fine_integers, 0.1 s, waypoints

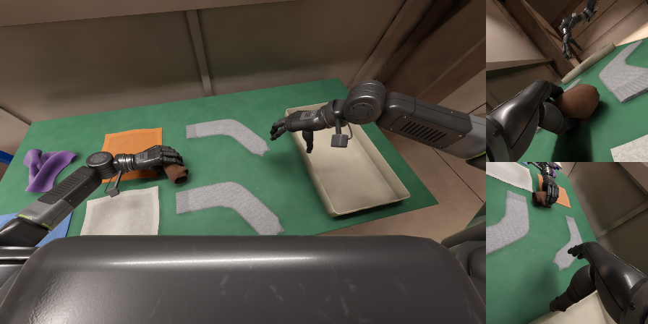R 374 -155 971, 0 1 -100, 44 90 1, 96, tips 15 -15 121, 21 107 124, 4 109 124, -13 109 120, -28 107 100. L 355 256 852, 18 -60 -78, -23 74 -63, 25, tips 15 -25 125, 21 -66 126, 4 -64 125, -12 -59 122, -27 -61 109. Base. Head 0 60. Camera 64 1 1407, 48 0 -88, 0 -100 0
37397,-15487,97120,-7107,-30583,-127,9600,1537,-1515,12136,2068,10729,12358,403,10922,12376,-1250,10932,12036,-2795,10717,10032,35483,25592,85154,-4295,28416,-10002,2539,1471,-2480,12493,2102,-6622,12571,439,-6416,12546,-1236,-5903,12179,-2721,-6080,10906,0,0,0,-1,10513

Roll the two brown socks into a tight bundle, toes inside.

37454,-15568,97096,-7217,-30530,-75,9600,1604,-1576,12105,2091,10898,12257,411,10887,12347,-1244,10913,12049,-2784,10750,10068,35331,25804,85330,-4214,27600,-11818,1996,1482,-2682,12472,2100,-6322,12554,437,-6357,12531,-1237,-5915,12109,-2706,-6078,10907,48,88,-5,30,10479
